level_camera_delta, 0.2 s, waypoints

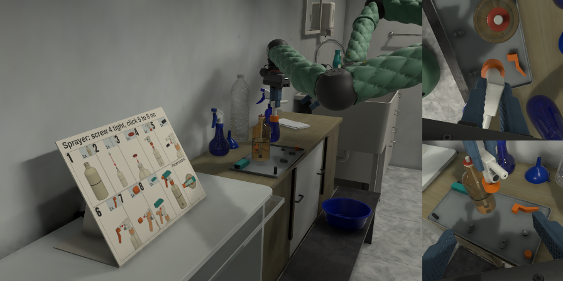R 389 317 1640, -81 58 -11, -14 0 99, 94. L 256 316 1626, 0 100 0, -53 0 85, 17. Base. Camera 535, 0 28 96, 100 0 0

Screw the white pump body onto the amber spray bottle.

R455539479500501502500 L483449485500463500483 B500500500
